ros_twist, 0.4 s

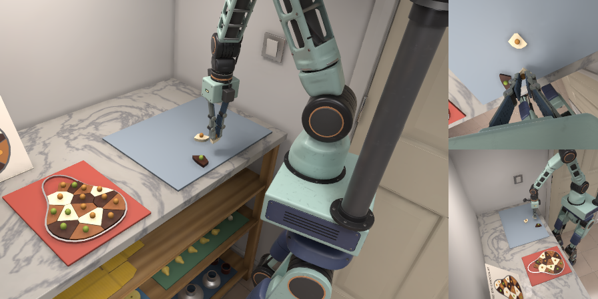R 363 -159 89, 1 0 -100, -48 -87 0, 12. Base. Camera -31 780 719, 29 -77 -56, -90 -42 10

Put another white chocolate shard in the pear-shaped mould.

twist: {linear: {x: 0.160, y: 0.201, z: 0.033}, angular: {x: 0.00, y: 0.01, z: 1.01}}
gripper: {position: 0.000}
cmd_vel: {linear: {x: 0.000, y: 0.000}, angular: {z: 0.000}}
